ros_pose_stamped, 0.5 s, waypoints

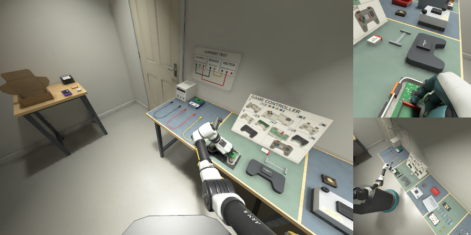R 525 -320 44, 31 -29 -91, -69 -73 0, 38, tips 15 10 125, 15 82 125, 7 44 65, -10 41 58, -22 41 52. Base. Camera 87 -4 691, 76 -1 -66, -1 -100 0
pose: {position: {x: 0.5251, y: -0.3197, z: 0.0436}, orientation: {x: 0.907, y: -0.360, z: 0.202, w: 0.079}}
gripper: {position: 0.0382}
thumb: {thumb_x: 0.0148, thumb_y: 0.0098, thumb_z: 0.1246}
index: {index_x: 0.0149, index_y: 0.0822, index_z: 0.1254}
middle: {middle_x: 0.0067, middle_y: 0.0439, middle_z: 0.0651}
ring: {ring_x: -0.0100, ring_y: 0.0413, ring_z: 0.0581}
little: {little_x: -0.0221, little_y: 0.0412, little_z: 0.0518}
base: {forward: 0.0000, left: 0.0000, turn_left: 0.000}

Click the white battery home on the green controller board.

pose: {position: {x: 0.5249, y: -0.3253, z: 0.0681}, orientation: {x: 0.912, y: -0.348, z: 0.202, w: 0.076}}
gripper: {position: 0.0370}
thumb: {thumb_x: 0.0153, thumb_y: 0.0111, thumb_z: 0.1247}
index: {index_x: 0.0149, index_y: 0.0816, index_z: 0.1253}
middle: {middle_x: 0.0067, middle_y: 0.0437, middle_z: 0.0736}
ring: {ring_x: -0.0100, ring_y: 0.0403, ring_z: 0.0641}
little: {little_x: -0.0216, little_y: 0.0392, little_z: 0.0580}
base: {forward: -0.0001, left: 0.0000, turn_left: 0.000}
